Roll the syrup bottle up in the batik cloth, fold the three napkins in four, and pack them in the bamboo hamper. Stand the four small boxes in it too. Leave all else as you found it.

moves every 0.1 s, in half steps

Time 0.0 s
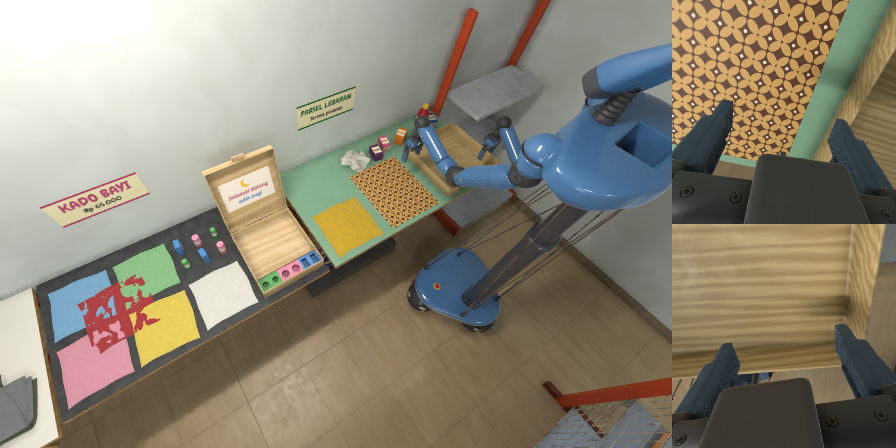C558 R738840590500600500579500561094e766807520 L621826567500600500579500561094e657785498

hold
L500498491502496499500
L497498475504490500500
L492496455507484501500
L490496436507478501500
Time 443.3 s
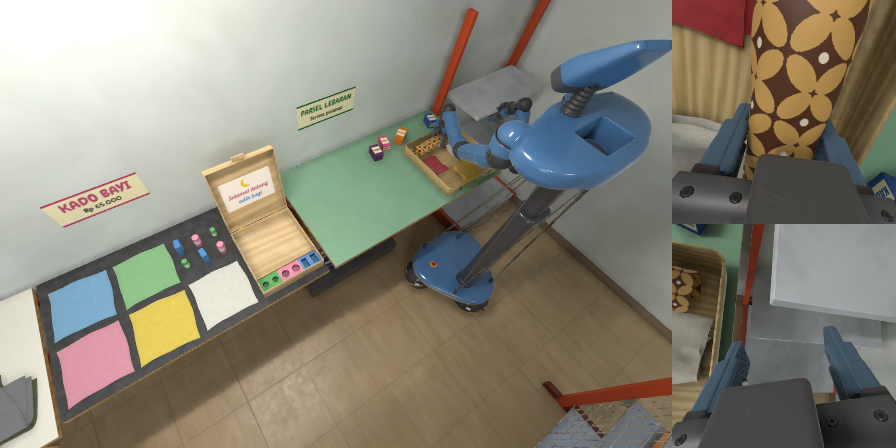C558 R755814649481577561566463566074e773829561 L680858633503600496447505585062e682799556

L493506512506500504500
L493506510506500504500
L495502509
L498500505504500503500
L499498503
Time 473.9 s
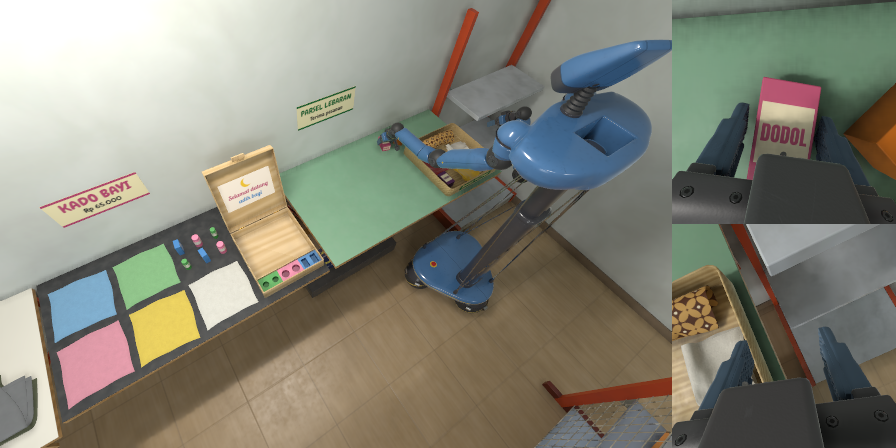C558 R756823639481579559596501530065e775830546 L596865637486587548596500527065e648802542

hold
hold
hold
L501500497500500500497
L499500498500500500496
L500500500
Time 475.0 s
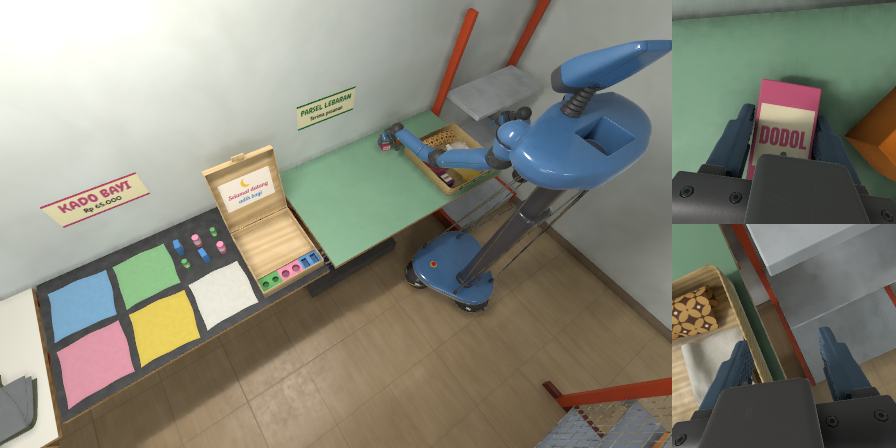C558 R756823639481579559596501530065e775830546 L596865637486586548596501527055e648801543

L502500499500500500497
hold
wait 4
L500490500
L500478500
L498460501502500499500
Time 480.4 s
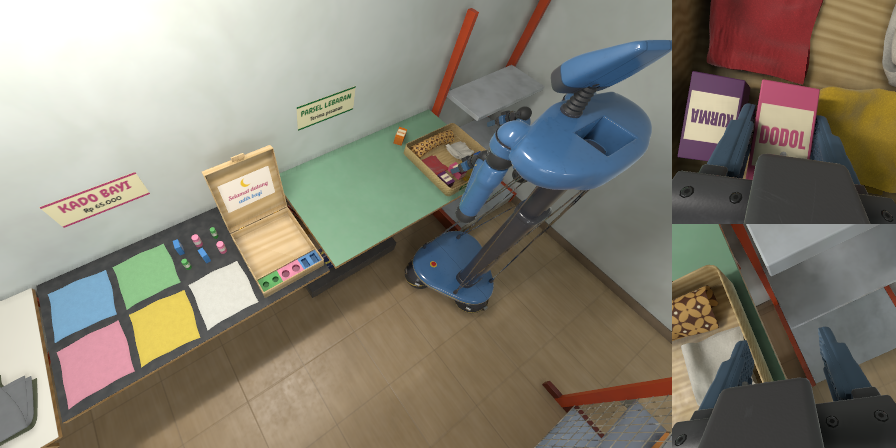C558 R756823639481579559596501530065e775830546 L694851571474587543584499553054e680830477

hold
L500502500
L501508502
L501516502
L500520500
L500524500
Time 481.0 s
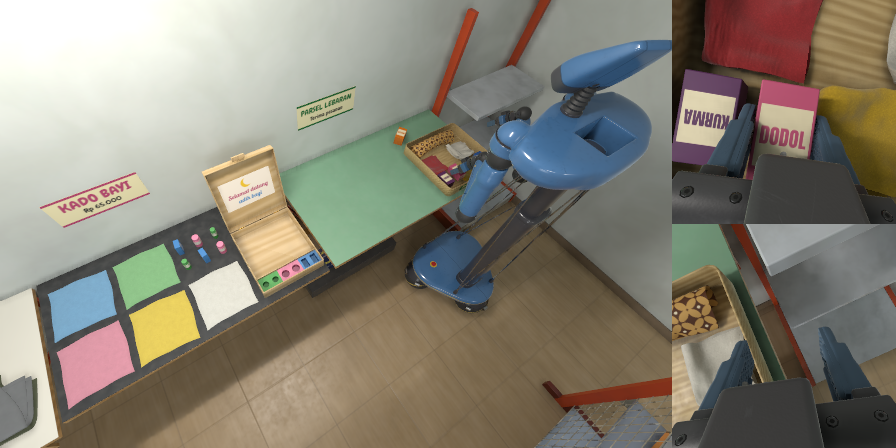C558 R756823639481579559596501530065e775830546 L695855571474587542584499553054e680830477

L501524502
L501524502499500503500
L501522502
L503516501
L502510499
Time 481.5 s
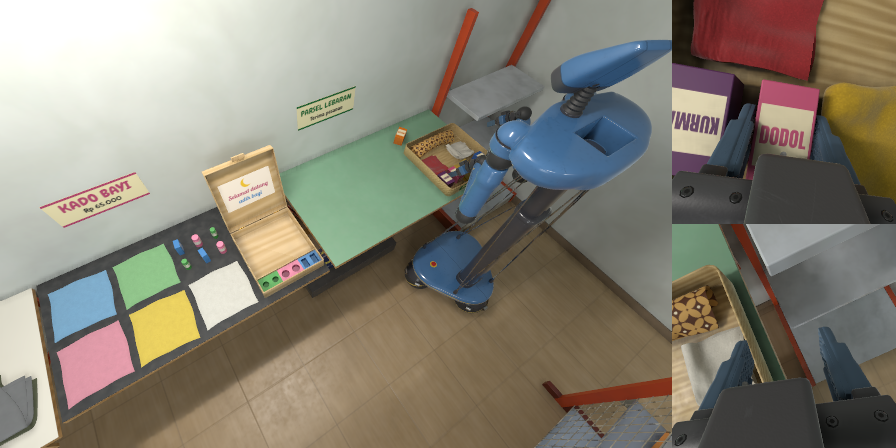C558 R756823639481579559596501530065e775830546 L695861571473587542584501554054e679829476

L500506500
hold
L500498500
hold
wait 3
L500500500
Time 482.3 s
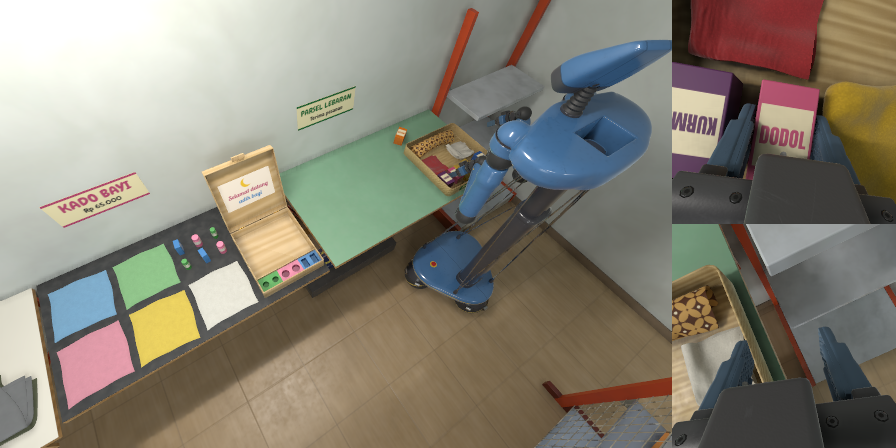C558 R756823639481579559596501530065e775830546 L695862571473587542584501553054e679829476

L500502500
L500504500
hold
L502502499
L501502497
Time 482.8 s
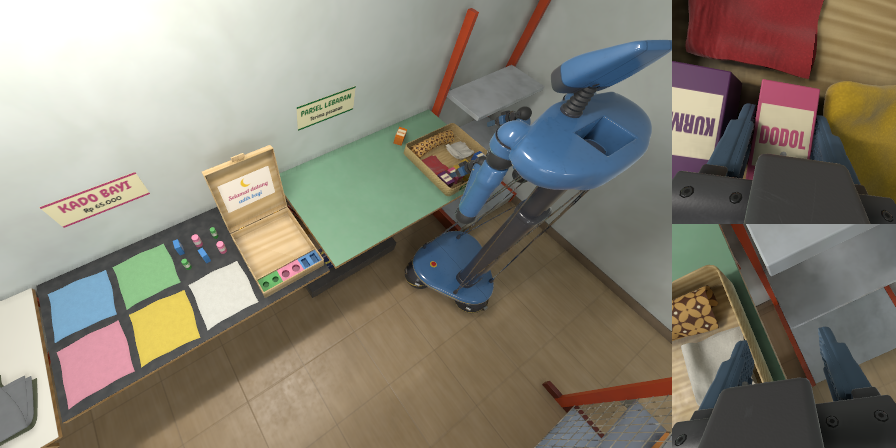C558 R756823639481579559596501530065e775830546 L695863571473587542584501553054e679829476

L499502498
L500502500
L500504500
hold
L500498500
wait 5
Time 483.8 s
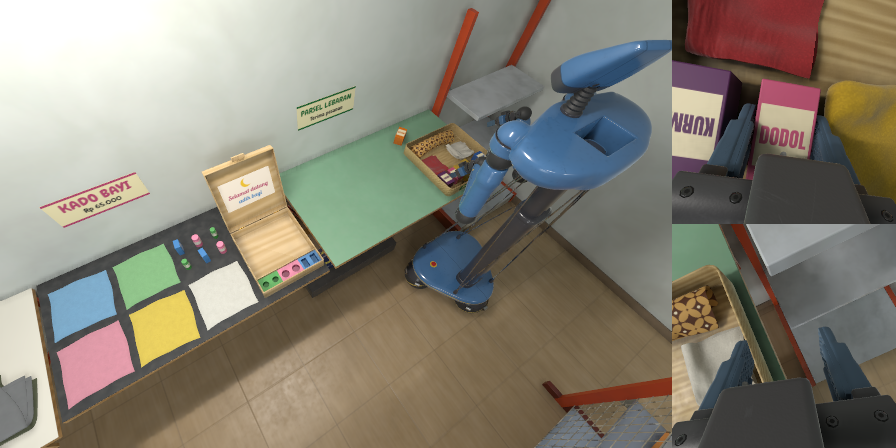C558 R756823639481579559596501530065e775830546 L695864571473587542585501553054e679829475

L500500500500500500506
hold
hold
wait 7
L500500500500500500497
L500492500
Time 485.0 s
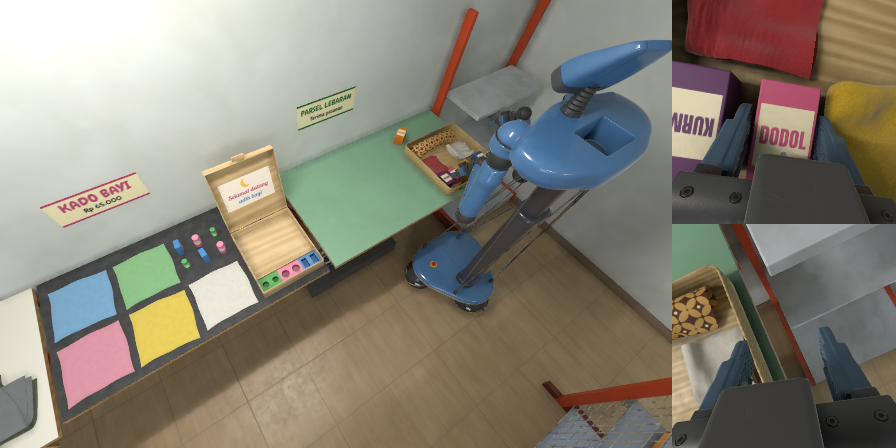C558 R756823639481579559596501530065e775830546 L695864571473587542585501553060e679829475

L500482500
L500468500500500500510
L500454500500500500503
L499446503
L497442504500500500505
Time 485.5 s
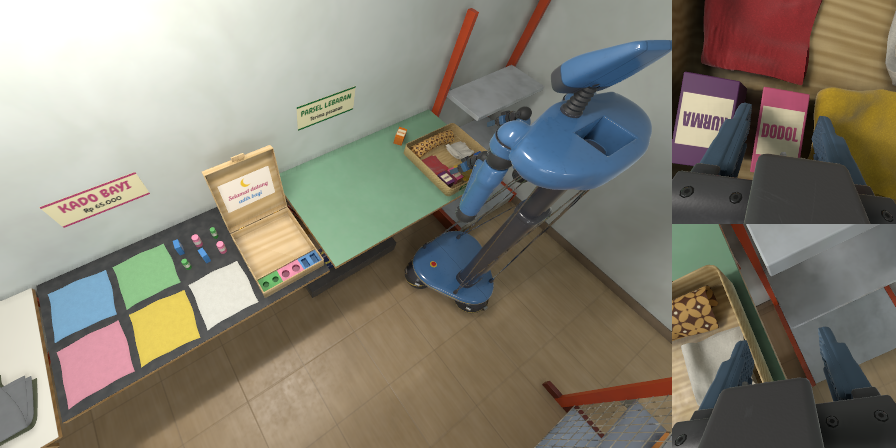C558 R756823639481579559596501530065e775830546 L695852572473587542585500553068e680830478

L491450509500504500500
L485464516500508500500
L486480513501508502500
hold
hold
hold
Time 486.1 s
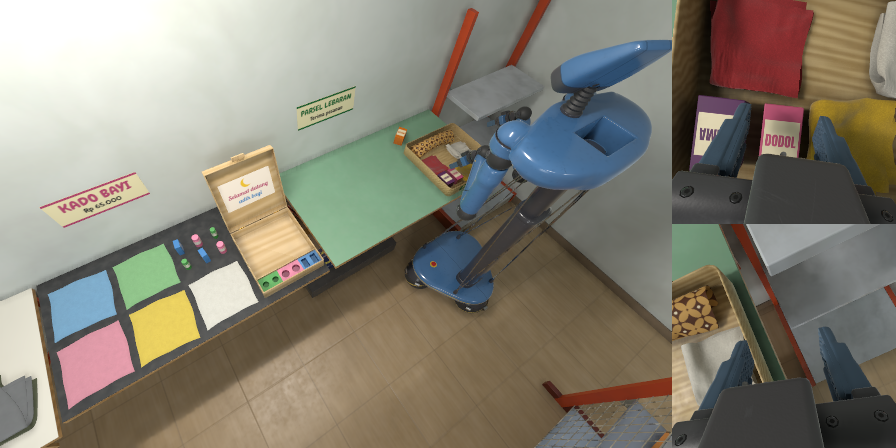C558 R756823639481579559596501530065e775830546 L692846574475586544587501549062e682830481

hold
hold
L480490514502506499500
L461482529502510499503
L449480537503512501500
L445484539503514501505
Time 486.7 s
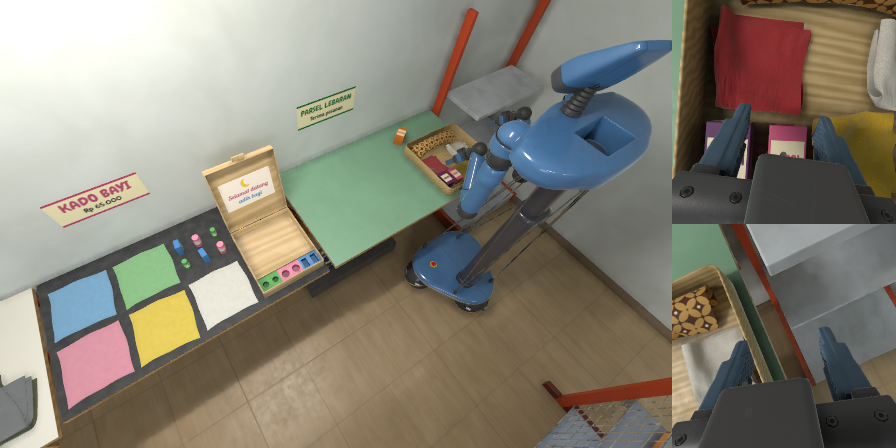C558 R756823639481579559596501530065e775830546 L685843579478586546590500544062e683830484

L444486542503514501500
L446488541501512502507
L450490539503512501500
L453492537503514501500
L453494537503516501500
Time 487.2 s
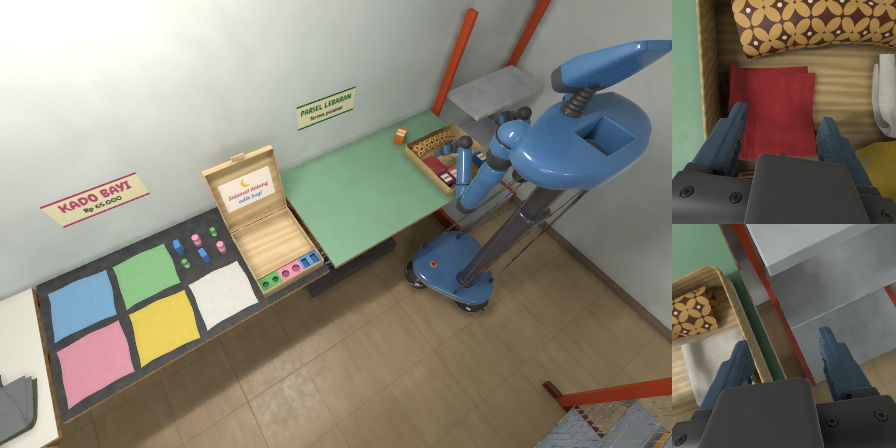C558 R756823639481579559596501530065e775830546 L672840590483585550594499533069e684830492

L455494536503516501500
L455494536503514501500
L456494538503516501503
L456494538503516501500
L456496538503516501504
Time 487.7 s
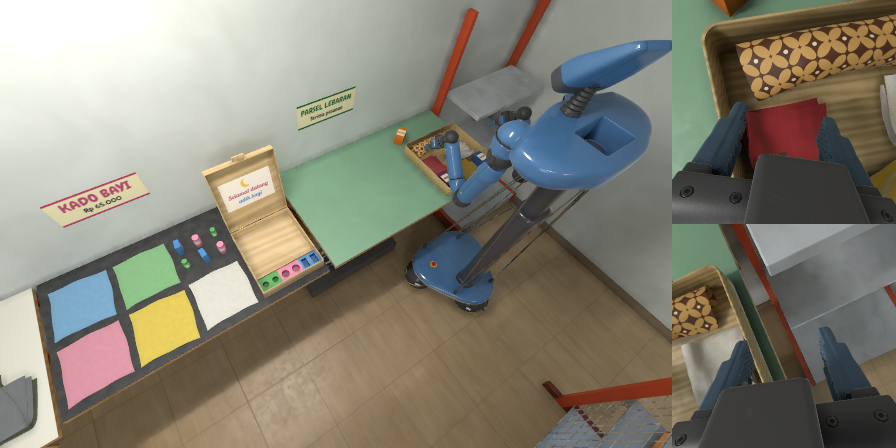C558 R756823639481579559596501530065e775830546 L659839601492584554599499516072e680829502

L456496538503516501500
L456496538503514501500
L457496540503514501500
L459496539503516501500
L459496539501516502500
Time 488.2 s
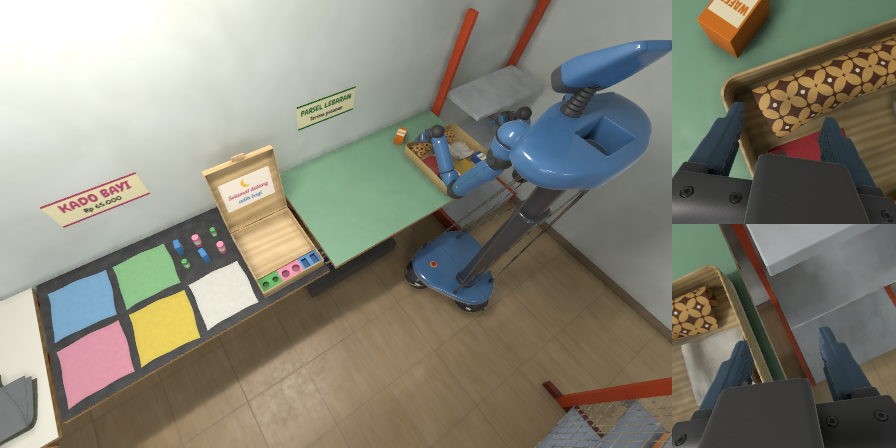C558 R756823639481579559596501530065e775830546 L647838612500582557600499501073e674826513

L460498541500516500503
L461500540502516499500
L463502539503516501500
L463506539503516501500
L464508541502516499500
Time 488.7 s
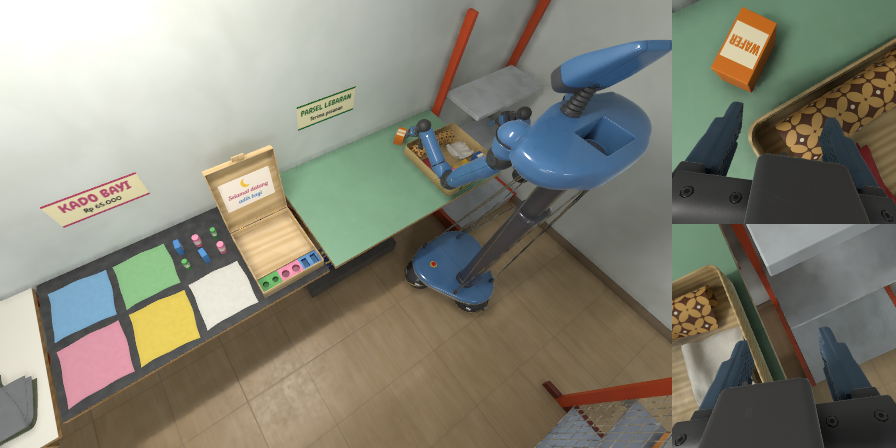C558 R756823639481579559596501530065e775830546 L636839624509582557599500485076e665820524

L464512541500516500500
L464516541500516500500
L463520539502516499500
L463522539503516501500
L467522538501516502500
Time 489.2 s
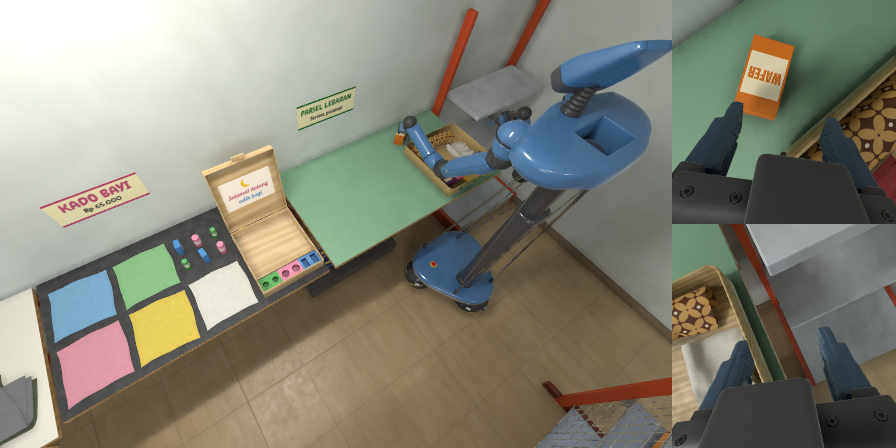C558 R756823639481579559596501530065e775830546 L626844635518581556595499470076e656811535

L472520535500514500500
L478516528502510499500
L484512518503508501500
L493506508501504502500
hold
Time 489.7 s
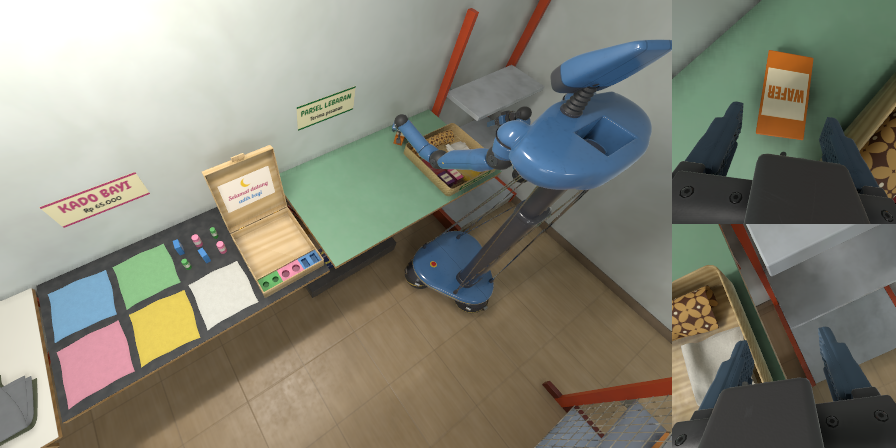C558 R756823639481579559596501530065e775830546 L621848642523581554592500461076e650803542

hold
hold
hold
L502506504
L504514509500500500497
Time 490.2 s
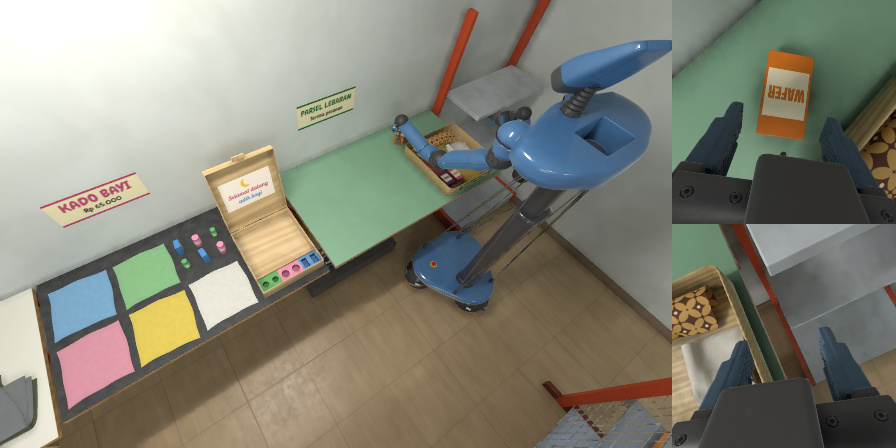C558 R756823639481579559596501530065e775830546 L621848642523581554592500461076e650803542

L505522515
L508528521
L511532524
L511536524
L508534523
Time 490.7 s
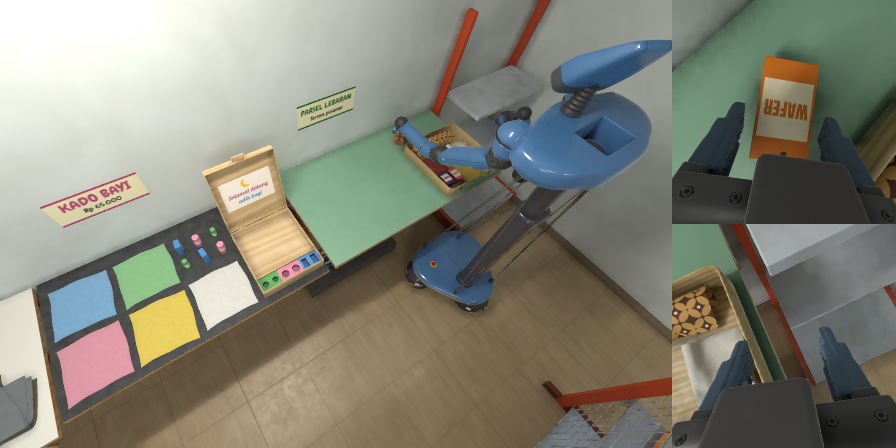C558 R756823639481579559596501530065e775830546 L624857648523581554592500461073e649798547

L508530521
L508524516
L506516513
L503508505500500500497
hold
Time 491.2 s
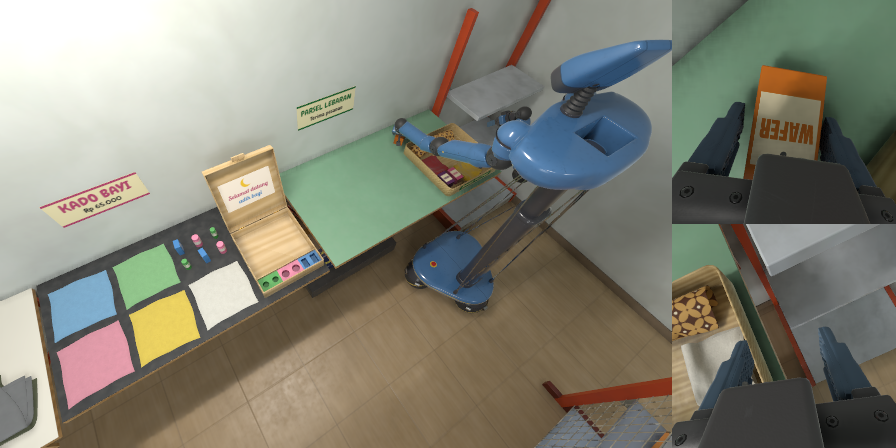C558 R756823639481579559596501530065e775830546 L625863652523581554592500461073e648791553

hold
L500498500
hold
hold
L500498500500500500497
hold
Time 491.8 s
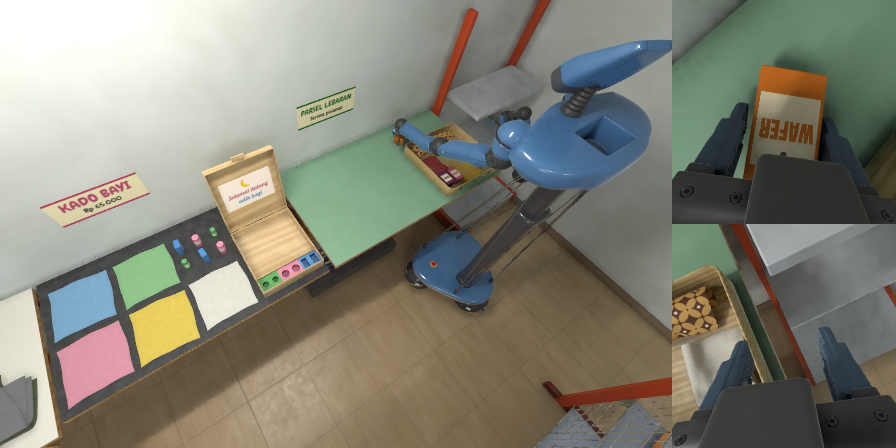C558 R756823639481579559596501530065e775830546 L625862652523581554592500461067e648791553

L500500500500498500497
hold
L502500499500500500497
hold
L499500498500500500497
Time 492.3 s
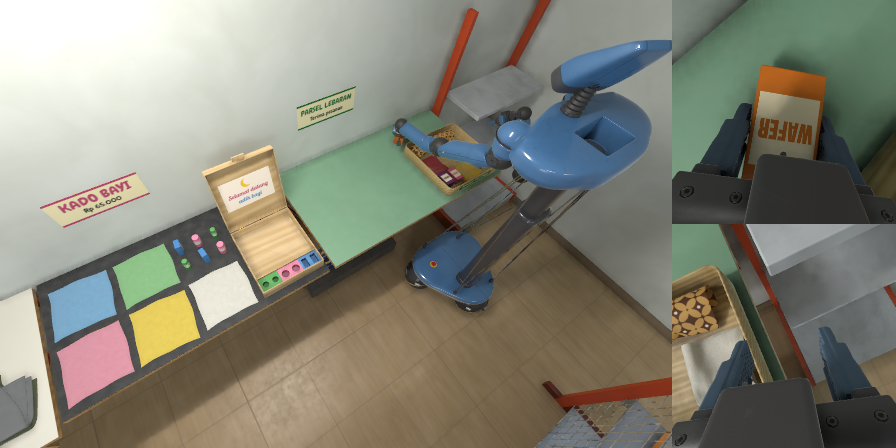C558 R756823639481579559596501530065e775830546 L625862652523581554592500462061e648791553

hold
hold
L500500500500500500497
hold
hold
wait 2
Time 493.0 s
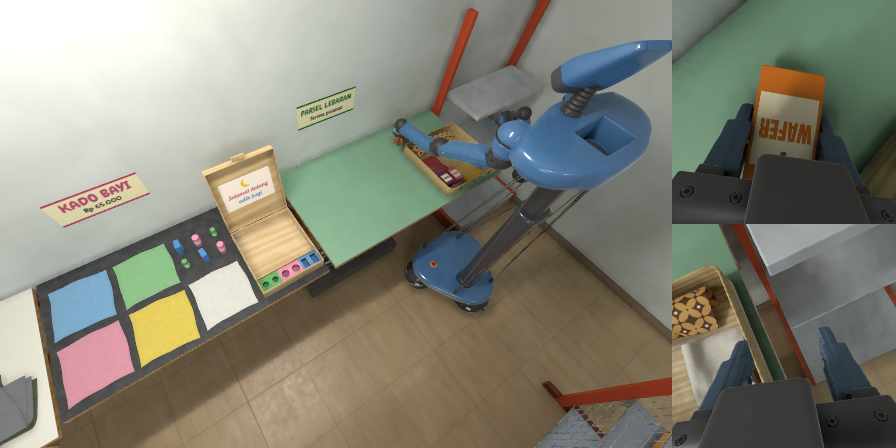C558 R756823639481579559596501530065e775830546 L625862651523581554592500462058e648791553

L500490500
L500478500
L500464500
L499454498
L501446497
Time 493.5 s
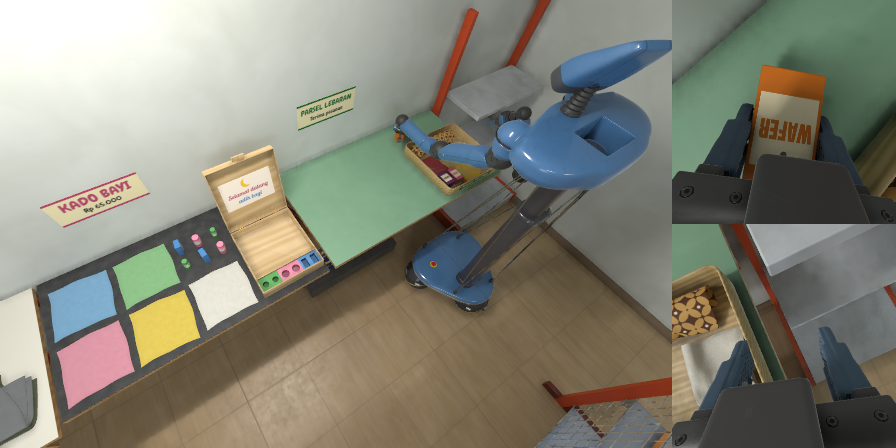C558 R756823639481579559596501530065e775830546 L625854651523581554592500462058e650795550

L504444494500498500500
L509442491500494500500
L512446488500494500500
L514456482500492500500
L519464480500488500500
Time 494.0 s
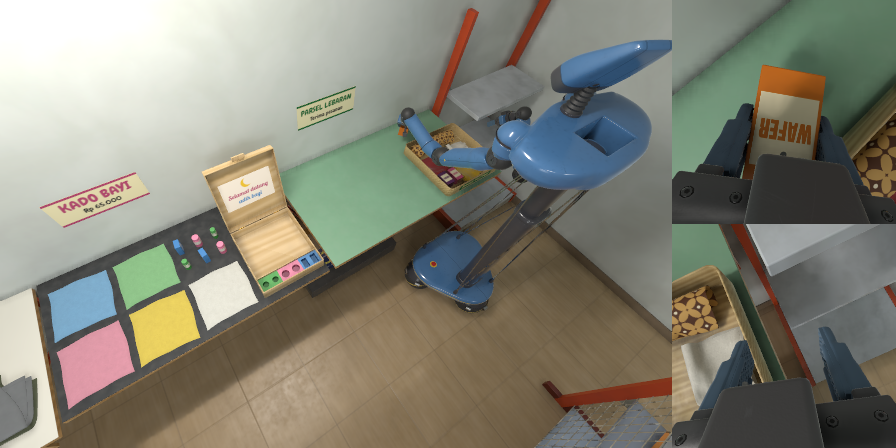C558 R756823639481579559596501530065e775830546 L628840648519581555595500468058e653801546

L529470477500486500500
L537474476502486499500
L545478472500484500500
L548482471500484500500
L549488473500484500500
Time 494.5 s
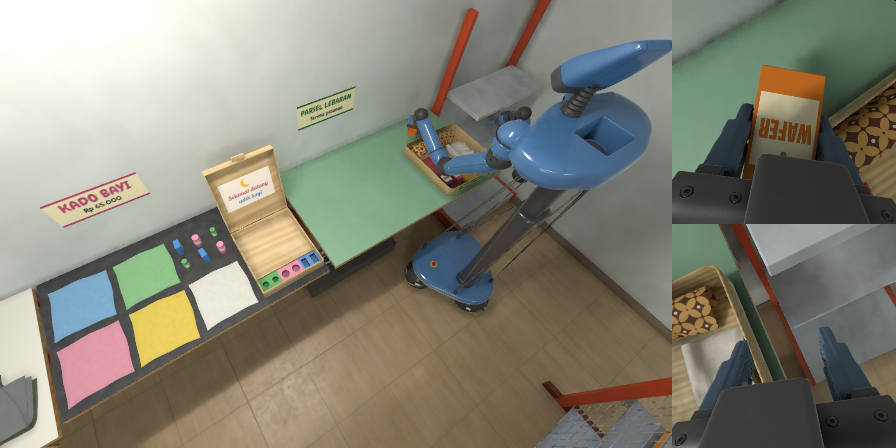C558 R756823639481579559596501530065e775830546 L639834641510581558598500483058e662811538

L547494473500482500500
L545498474500480500500
L546500476500480500500
L547500478500482500500
L547500478500480500500
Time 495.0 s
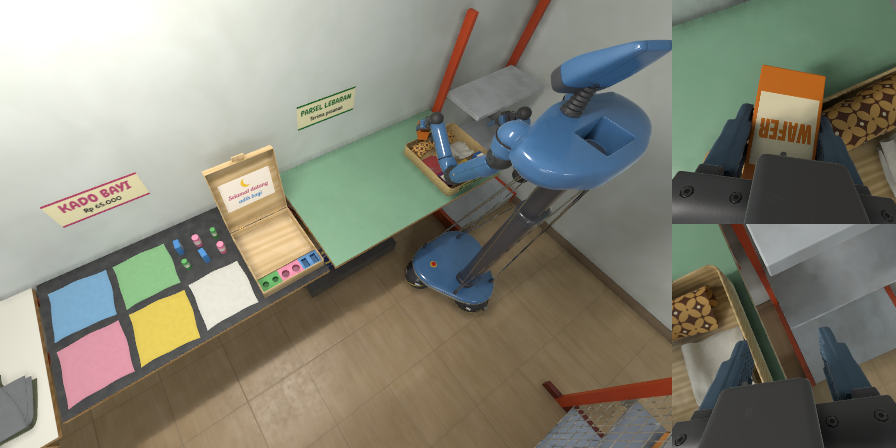C558 R756823639481579559596501530065e775830546 L651834634499581559600501501058e671818530

L547500478502480499500
L549502477501480497500
L549502477499480498500
L548500480500480500500
L548500480500480500500
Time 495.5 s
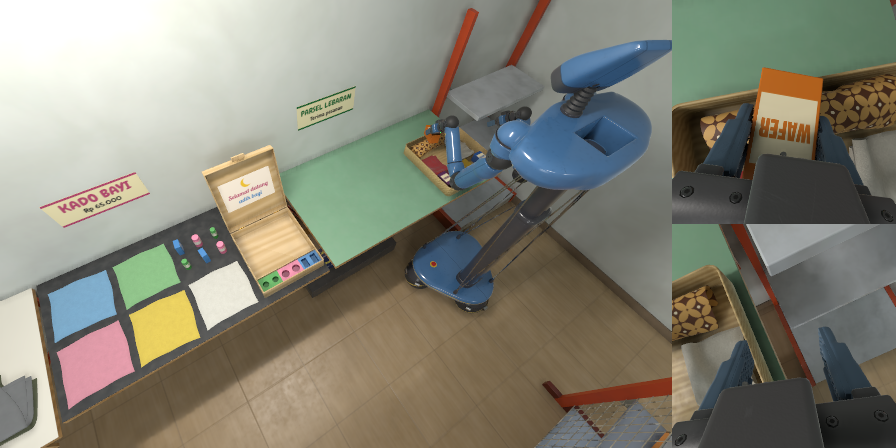C558 R756823639481579559596501530065e775830546 L665834628488581558598500521057e679823523

L547502478500480500500
L546504476500482500500
L548506475500482500500
L550508474500482500500
L552510474500484500500
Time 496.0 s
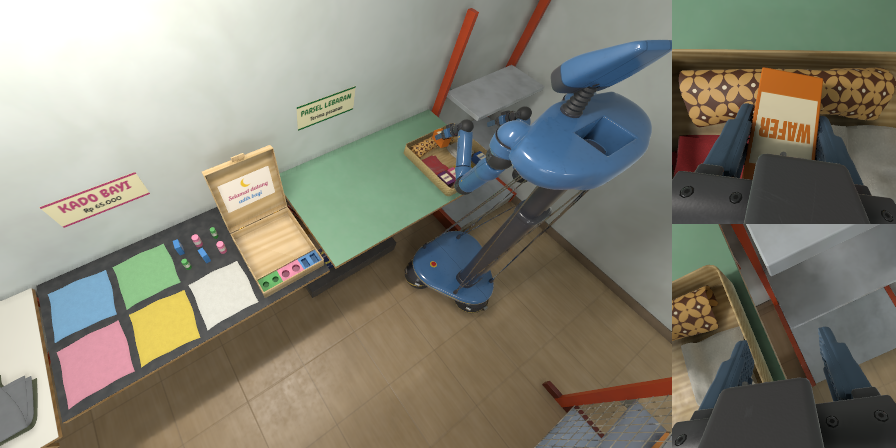C558 R756823639481579559596501530065e775830546 L678836621477581555592500538057e686825518

L549516473500484500500
L544520475500484500500
L536524479499486498500
L530528479499486498500
L523534483500490500500
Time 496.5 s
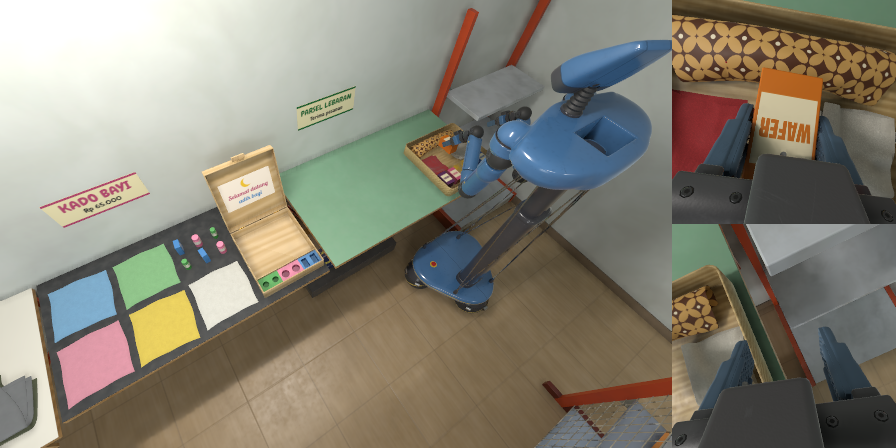C558 R756823639481579559596501530065e775830546 L688843615470581551586500551057e690826513

L516538488500494500500
L511534490
L506526495500498500500
L503514496
hold
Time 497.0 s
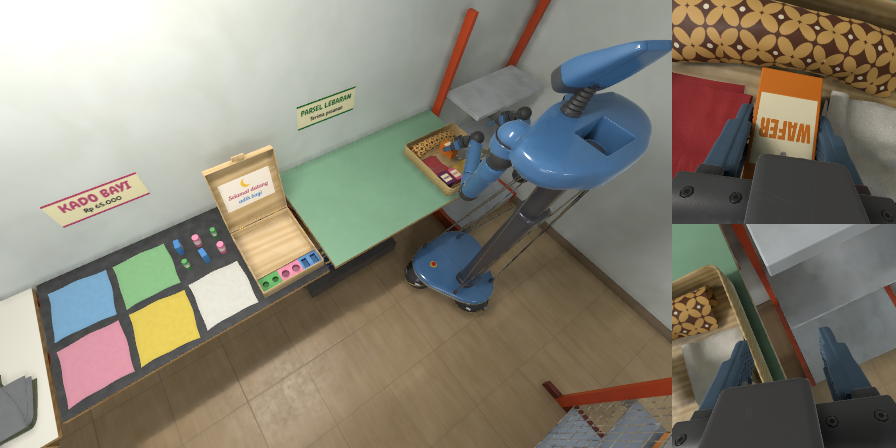C558 R756823639481579559596501530065e775830546 L690850613469581550585500553057e690827510

hold
hold
L500502500
L500508500
L500516500
L500520500
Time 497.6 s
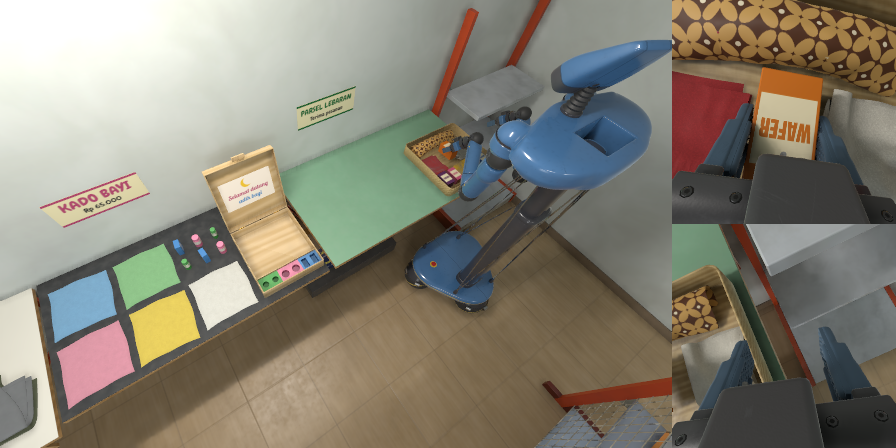C558 R756823639481579559596501530065e775830546 L690853613469581550585500553057e690827509

L500522500
L500522500
L500522500
L500520500500498500500
L500516500
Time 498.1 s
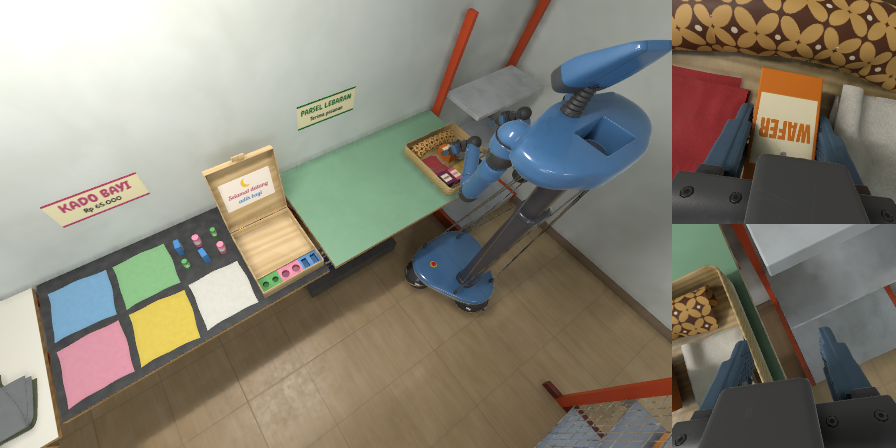C558 R756823639481579559596501530065e775830546 L690859613468581550584500554057e690828508

L501510502
hold
hold
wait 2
L502502499
hold
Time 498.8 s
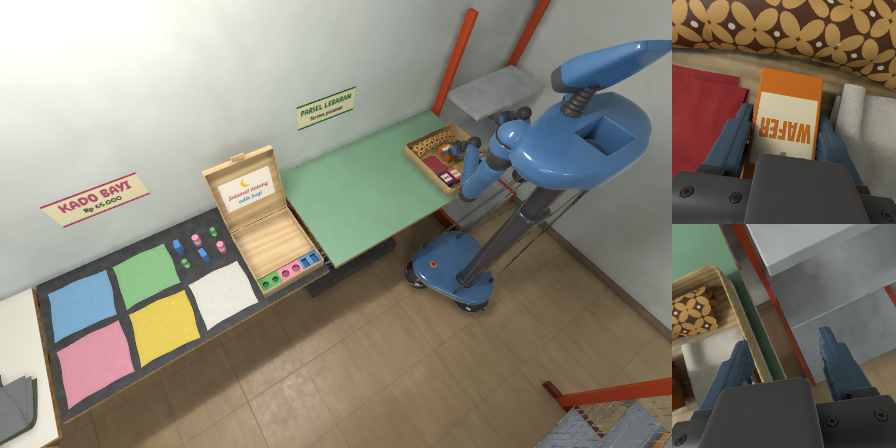C558 R756823639481579559596501530065e775830546 L691860613468581550584500554058e690828508

L499504498
L499504498
L500506500
hold
L500504500
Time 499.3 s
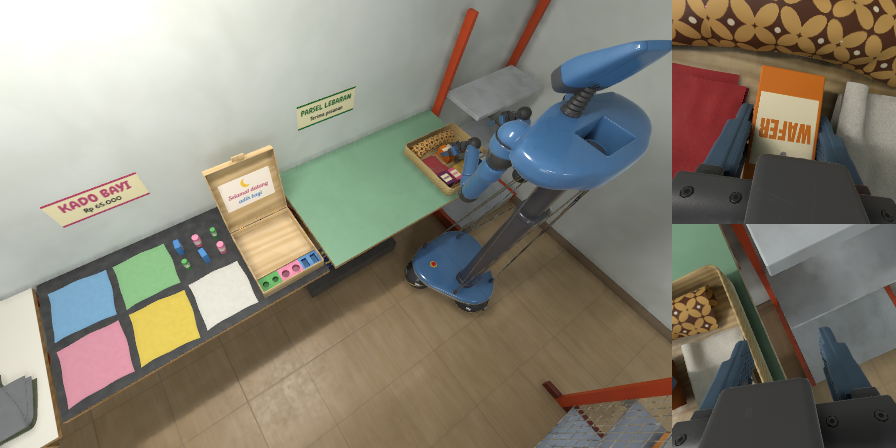C558 R756823639481579559596501530065e775830546 L691861613468581550584500554057e689828508

L500504500
L500506500
L500500500
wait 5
L500500500500500500508
hold
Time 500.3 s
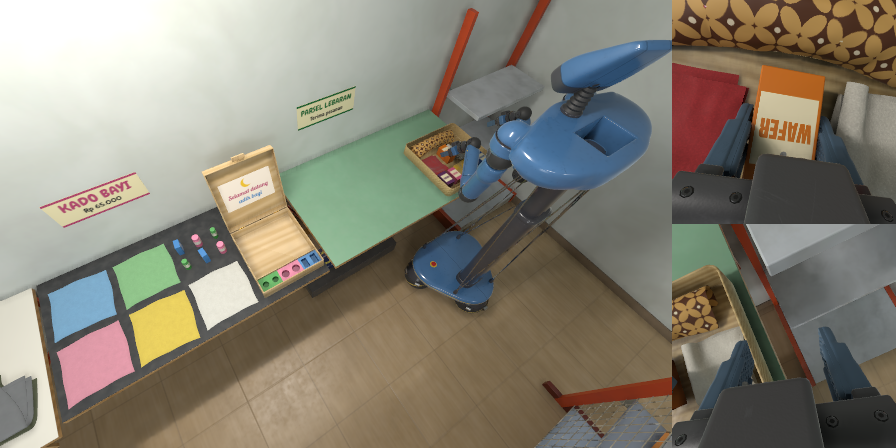C558 R756823639481579559596501530065e775830546 L691861613468581550584500554057e690828508

hold
hold
hold
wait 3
L500492500500500500497
L500482500500500500496
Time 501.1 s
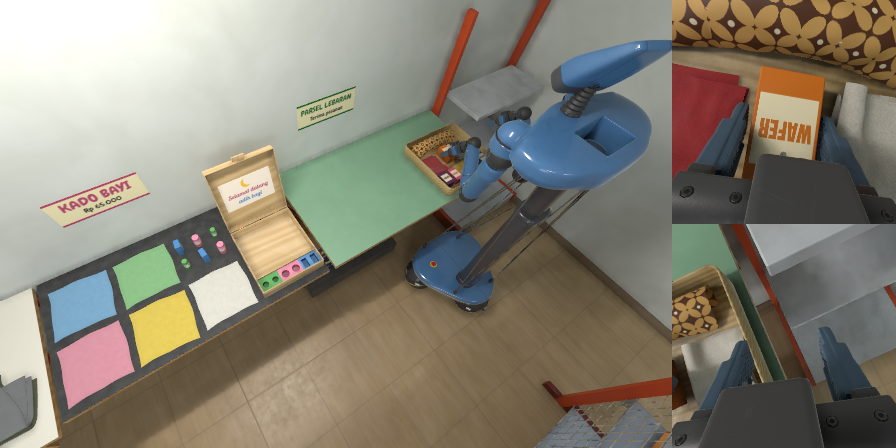C558 R756823639481579559596501530065e775830546 L691860613468581550584500554065e690828508

L500470500500500500510
L500456500
L500444500
L500438500
L497440499
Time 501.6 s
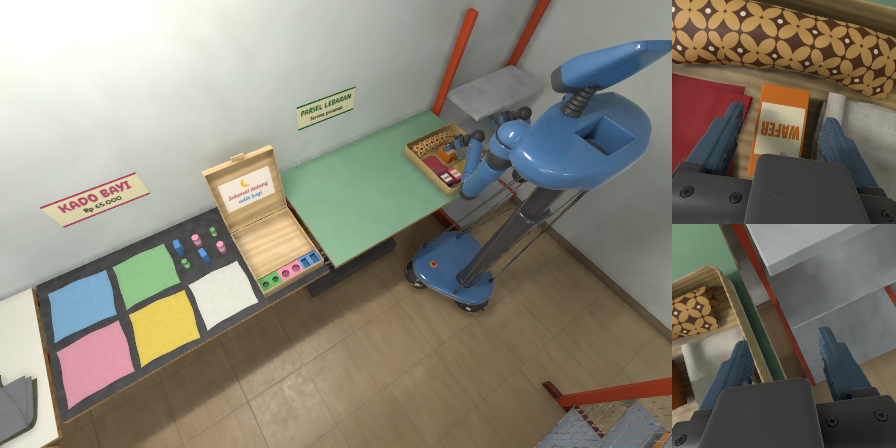C558 R756823639481579559596501530065e775830546 L691848613469581550585500553075e690827511

L493450494
L487460486
L479464474501500502500
L470468463
L460470457503500501500
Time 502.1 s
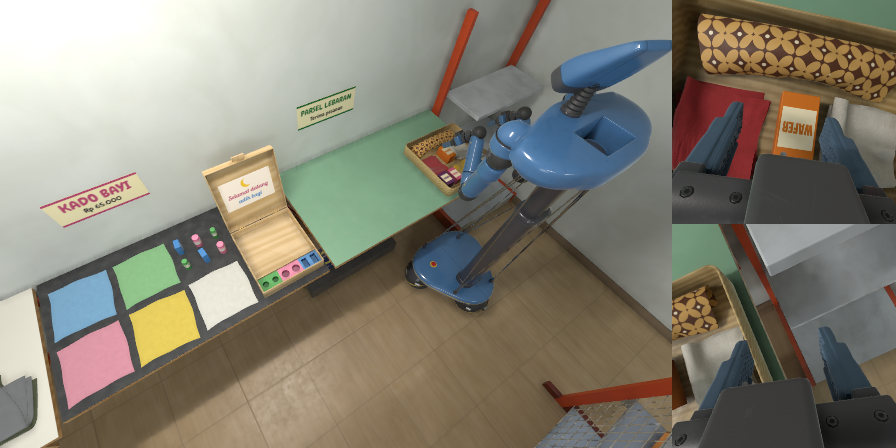C558 R756823639481579559596501530065e775830546 L686836608468580550585500553075e689827510

L453472451
L449476447
L447478448501500502500
L448480451
L450484455501500502500
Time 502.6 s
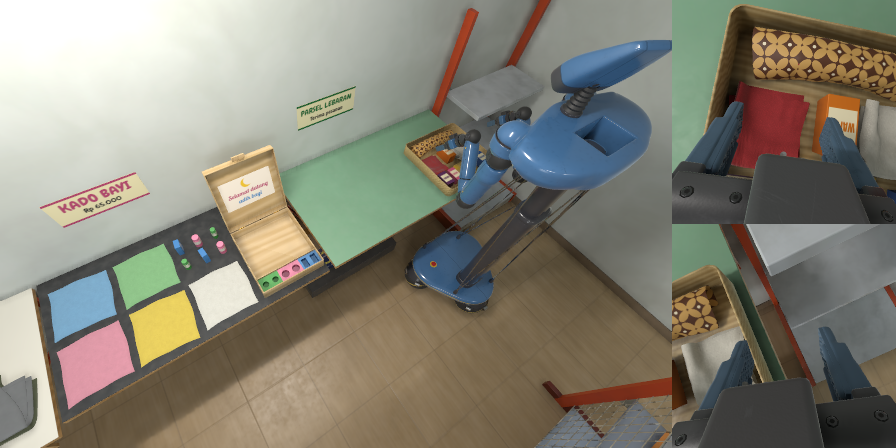C558 R756823639481579559596501530065e775830546 L671829593468579552585500553075e685829499

L452486459501498502500
L452486463
L452486463501496502500
L452488463501496502503
L452488463
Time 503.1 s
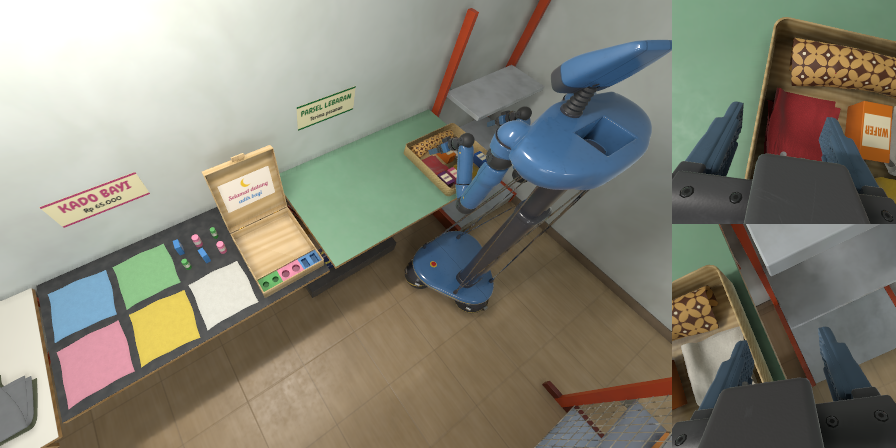C558 R756823639481579559596501530065e775830546 L657826583466579552584500555075e684830491

L452488463500498500504
L450490464501496502500
L450490464501496502505
L450490464501496502500
L449490462
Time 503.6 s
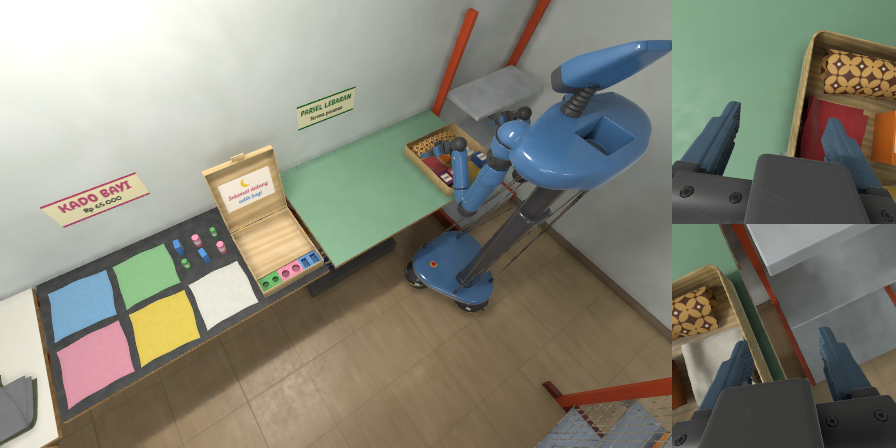C558 R756823639481579559596501530065e775830546 L643823573464578552582500557080e684830486

L449492462501496502500
L449494462501496502503
L449494462500496500500
L448494465
L450496468501498502500
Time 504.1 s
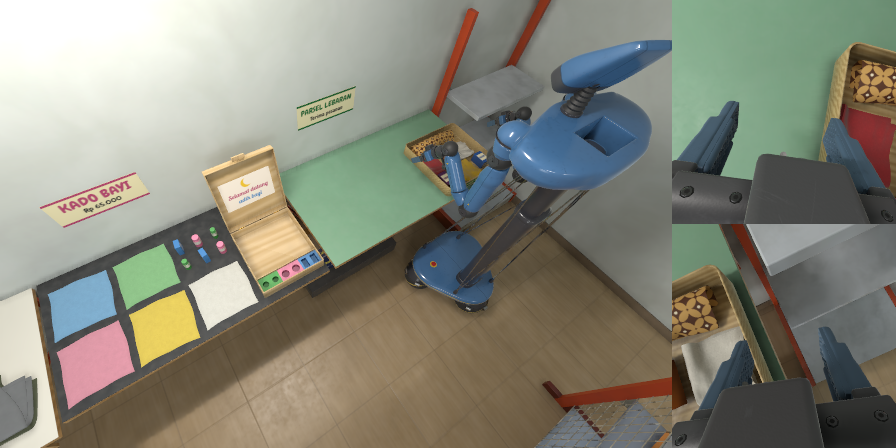C558 R756823639481579559596501530065e775830546 L629821563463577551581500559083e685830485

L458498471501496502500
L471500476
L482500486
L493500494
hold
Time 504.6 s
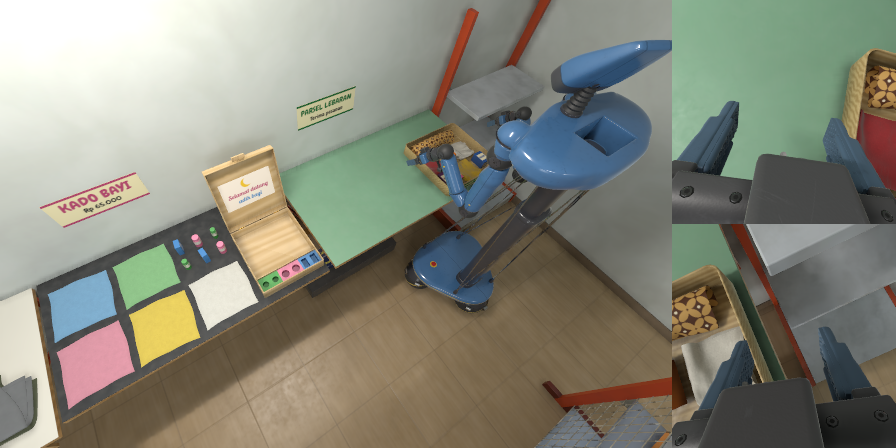C558 R756823639481579559596501530065e775830546 L623821559462577551580500560083e686830485

hold
hold
hold
hold
hold
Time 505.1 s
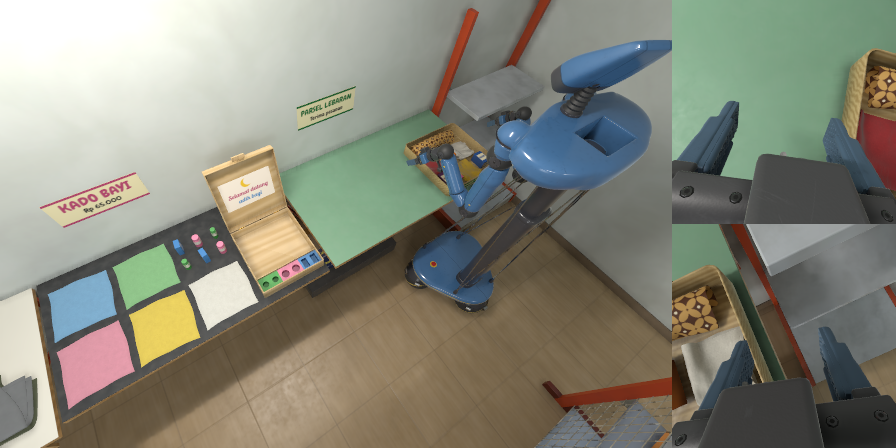C558 R756823639481579559596501530065e775830546 L623821559461577551580500560083e686830485

hold
hold
hold
hold
hold
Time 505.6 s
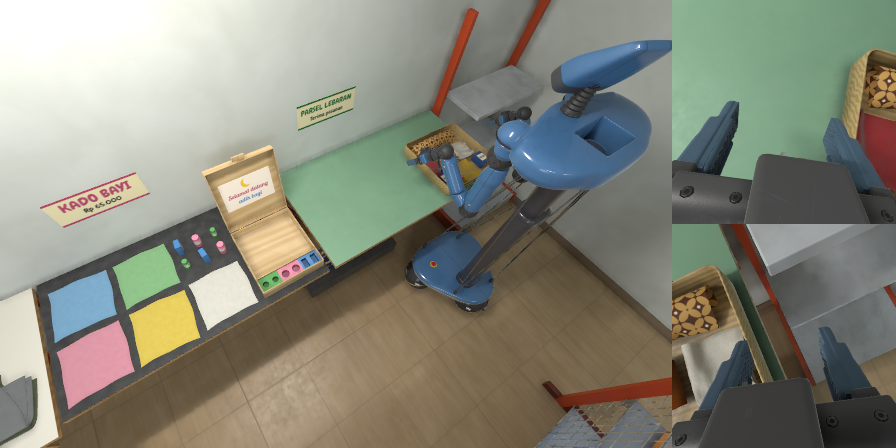C558 R756823639481579559596501530065e775830546 L623821559461577551580500560083e686830485

done
